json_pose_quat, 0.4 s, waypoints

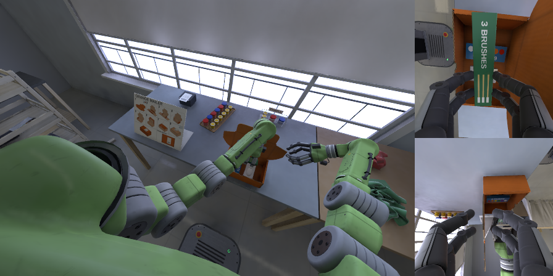R 635 -212 972, 0 76 -65, -100 1 1, 31, tips 18 -24 147, 18 23 146, -18 23 147, -18 -23 146. L 551 -25 920, 0 1 -100, 100 6 0, 29, tips 19 21 146, 18 -24 146, -18 -23 146, -18 22 146. Base. Camera 105 29 1602, 56 26 -79, 41 -91 0
{"right": {"position": [0.635, -0.212, 0.972], "rotation": [0.291, -0.639, 0.647, 0.296], "gripper": 0.031, "thumb": [0.018, -0.024, 0.147], "index": [0.018, 0.023, 0.146], "middle": [-0.018, 0.023, 0.147], "ring": [-0.018, -0.023, 0.146]}, "left": {"position": [0.551, -0.025, 0.920], "rotation": [0.005, -0.686, -0.728, -0.002], "gripper": 0.029, "thumb": [0.019, 0.021, 0.146], "index": [0.018, -0.024, 0.146], "middle": [-0.018, -0.023, 0.146], "ring": [-0.018, 0.022, 0.146]}, "base": [0.000, 0.000, 0.000]}

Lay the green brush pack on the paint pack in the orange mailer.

{"right": {"position": [0.635, -0.210, 0.971], "rotation": [0.293, -0.642, 0.645, 0.295], "middle": [-0.018, 0.023, 0.146]}, "left": {"position": [0.553, -0.037, 0.852], "rotation": [0.001, -0.708, -0.707, 0.000], "gripper": 0.015, "thumb": [0.018, 0.010, 0.143], "index": [0.019, -0.008, 0.140], "middle": [-0.017, -0.007, 0.140], "ring": [-0.017, 0.007, 0.142]}}
